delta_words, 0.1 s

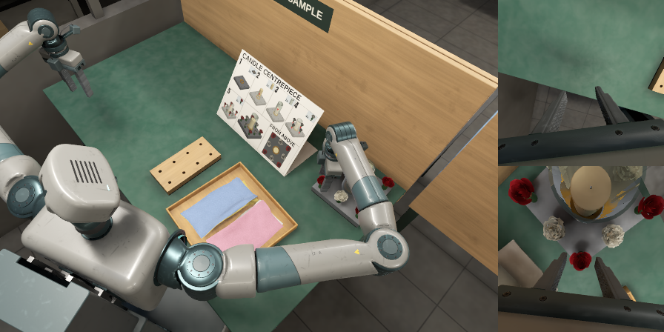R 274 1000 584, 0 100 0, -5 0 -100, 60. L -594 839 860, 0 100 0, 92 0 -39, 61. Base. Camera 1078, 1 84 54, 100 -1 0

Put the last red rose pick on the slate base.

R left 1 up 35 L right 0 B500500500
